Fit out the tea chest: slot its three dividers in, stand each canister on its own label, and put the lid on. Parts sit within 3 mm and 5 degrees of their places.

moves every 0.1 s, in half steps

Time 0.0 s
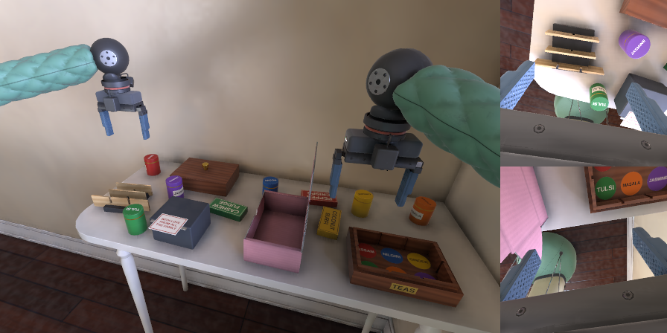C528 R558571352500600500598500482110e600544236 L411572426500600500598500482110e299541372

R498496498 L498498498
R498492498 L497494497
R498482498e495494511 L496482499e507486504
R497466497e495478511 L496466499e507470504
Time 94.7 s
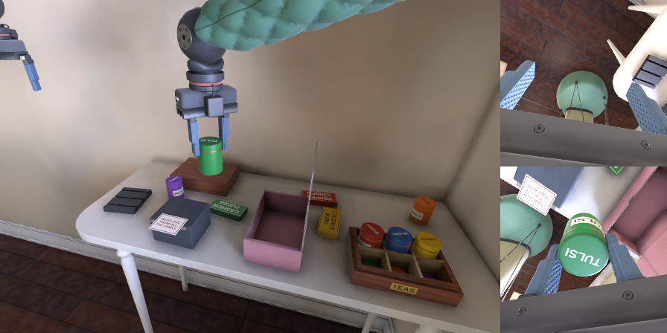C528 R481558375499600501586500552051e569466291 L329542439500600500600500504110e232511361

R599446477
R597448476
R599446477
R597446476498500498500e496444434
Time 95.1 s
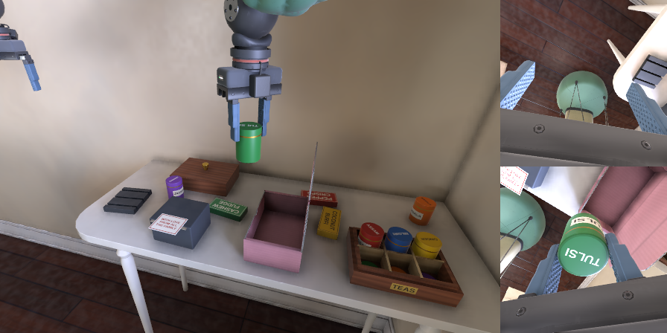C528 R504546370499600500586500551051e570448273 L329542439500600500600500504110e232511361

R601446477
R599448477
R602452475
R602460475
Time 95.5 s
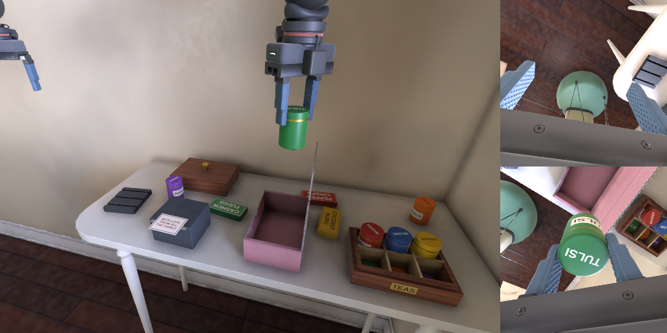C528 R526537365500600500586500551051e568435257 L329542439500600500600500503110e232511361

R606478476e491474459
R606502476
R599530477
R591556479
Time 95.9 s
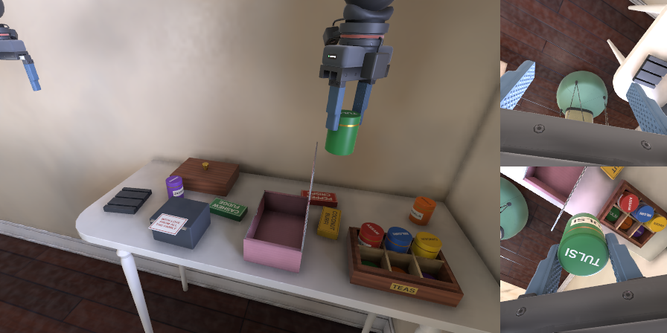C528 R545538362500600500586500551051e565428249 L329542438500600500600500504110e232511361

R576576482
R561586483
R552594485
R548596486
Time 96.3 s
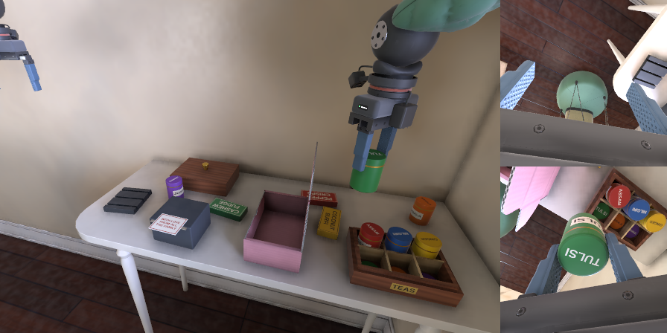C528 R560559358500600500586500551051e566431253 L329542439500600500600500503110e232511361

R548598486e513548542
R546596487
R543594489
R541594489
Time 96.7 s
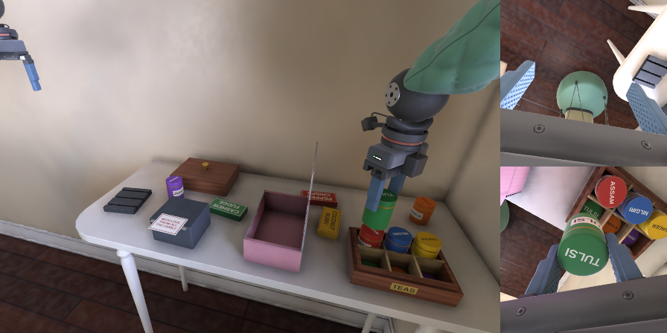C528 R570580356500600500586500551051e569439261 L329542439500600500600500503110e232511361

R533580491
R520558492
R507530495
R501508496
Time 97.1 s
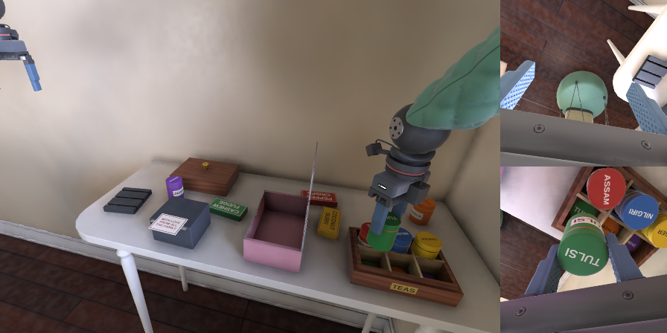C528 R574591355500600500586500551051e570445267 L329542439500600500600500503110e231511361

R498498498
hold
hold
hold
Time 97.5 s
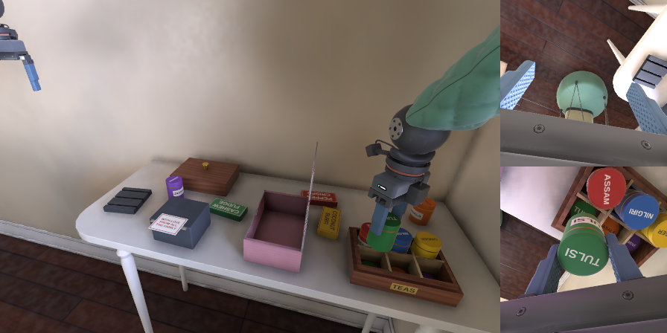C528 R574591355500600500586500551051e570445267 L329542439500600500600500504110e231511361

R498516500
R498534500
R496550499500500502500
R498552498
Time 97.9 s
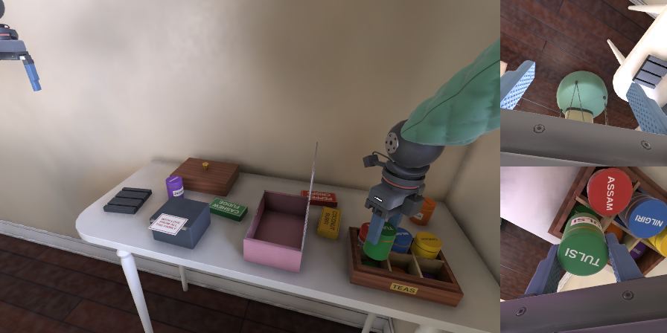C528 R574598356499600499586501551051e570449270 L329542439500600500600500504110e232511361

R498556498
R498556498
R497546497
R498530500
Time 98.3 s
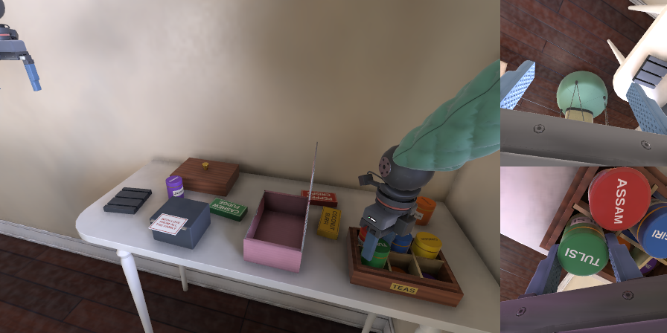C528 R574610356499600499586501551051e570456276 L329542439500600500600500503110e231511361

R498514498
hold
hold
hold
R498498498500500500517
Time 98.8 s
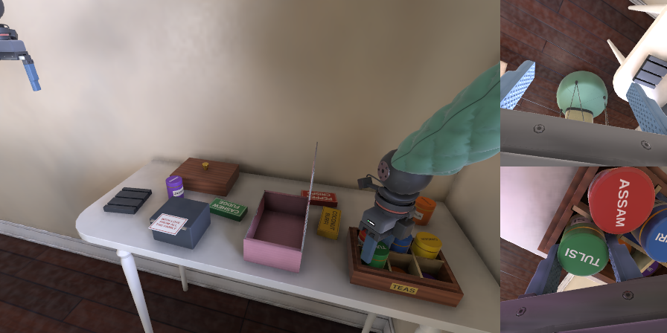C528 R574612356499600500586501551051e570457277 L329542439500600500600500504110e232511361

hold
hold
hold
hold
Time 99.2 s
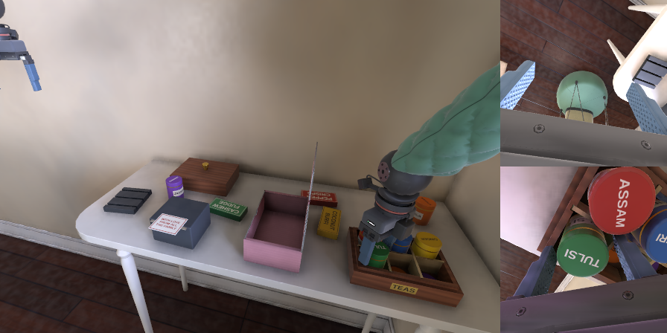C528 R574613356499600500586501551068e570457277 L329542439500600500600500503110e232511361

hold
R497492497
R498478498
R502460500
R515444514
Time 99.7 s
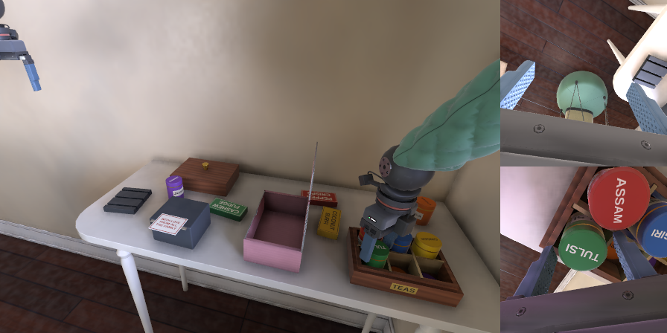C528 R575609356499600500586501551068e570455276 L329542439500600500600500503110e231511361

R533436528
R555448547
R571468560
R579484568
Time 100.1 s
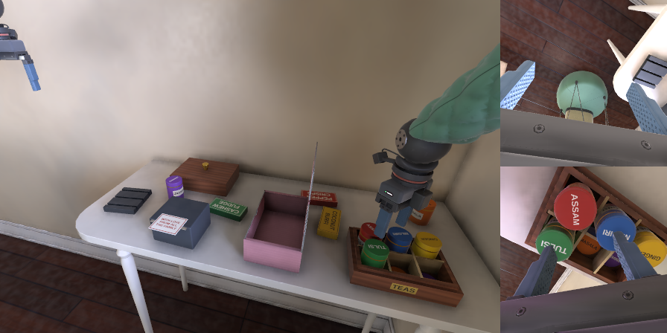C528 R585599365499600500586501551068e570454276 L329542438500600500600500504110e232511361

R583490571
R583492569
R579494568
R580494567
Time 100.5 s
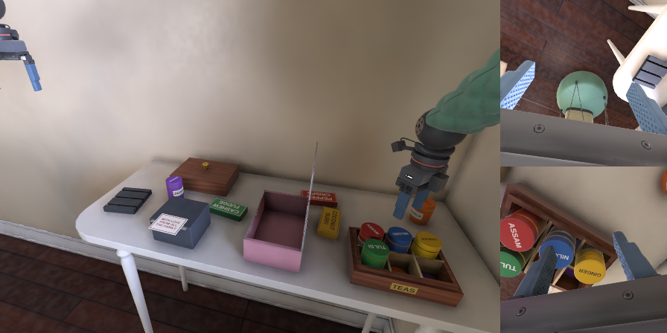C528 R602599380499600500586501551068e569464285 L329542439500600500600500503110e231511361

R581496569
R583498569e478572593
R581502569
R576504566501500496500
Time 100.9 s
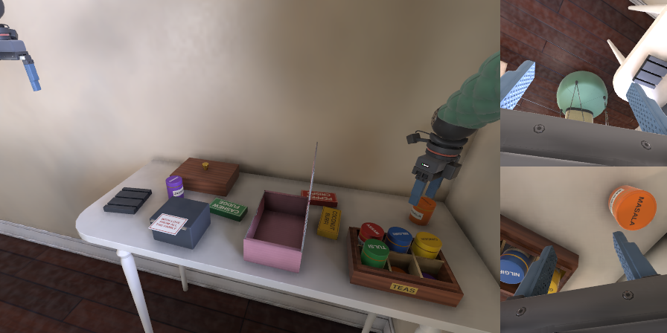C528 R619599394498600500586501551068e566476300 L329542439500600500600500503110e231511361

R571510559
R550514542
R528514522
R510508508
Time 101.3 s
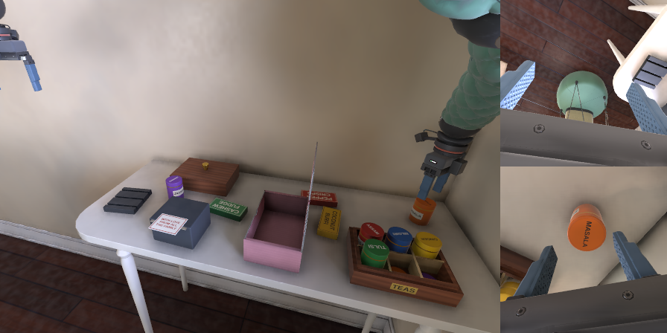C528 R630602403499600500586501551068e559488315 L329542439500600500600500503110e231511361

hold
hold
hold
R498508498
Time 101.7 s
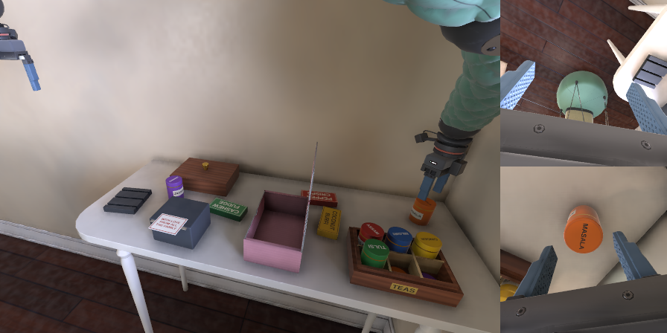C528 R631603404500600500586500551068e559489316 L329542438500600500600500504110e231511361

R498522500
R496538499
R497546497
R495538495
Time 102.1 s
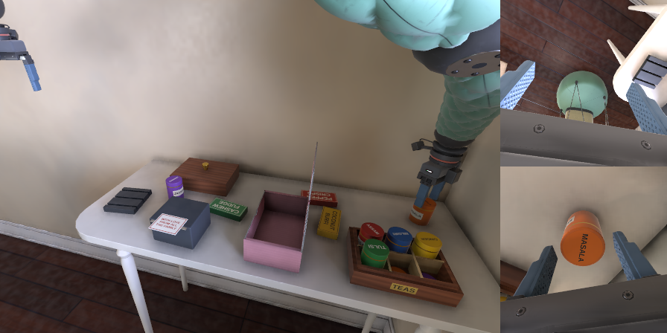C528 R631611405500600500586500551068e555495321 L329542439500600500600500504110e231511361

R495524495
R497508493
hold
hold
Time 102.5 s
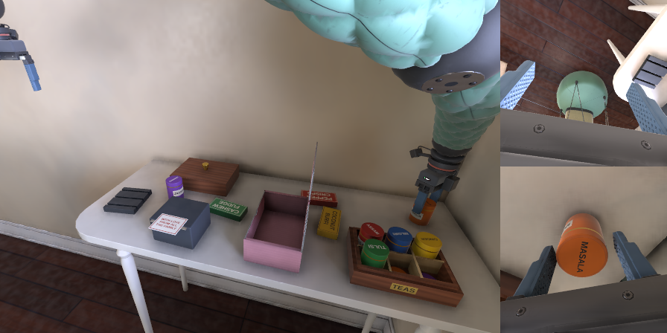C528 R631615404500600500586500551068e553499323 L329542439500600500600500503110e231511361

hold
R495494497502500500474
hold
hold
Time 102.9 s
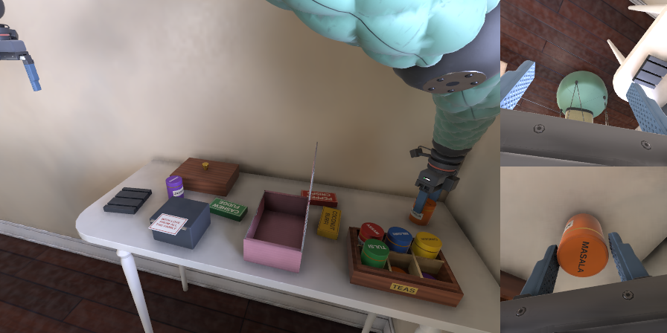C528 R631615404499600500586500551058e553499323 L329542439500600500600500503110e231511361

R497494497500500498500
R497490497
R497476497
R495456495
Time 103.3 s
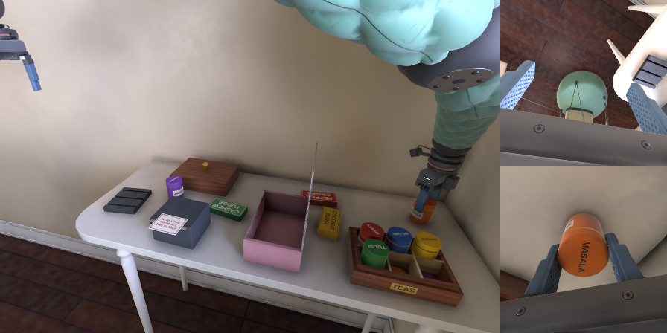C528 R631614404500600500586500551051e554497322 L329542439500600500600500503110e231511361

R490428488
R484408478e534436456
R472404461e539424441
R456414447
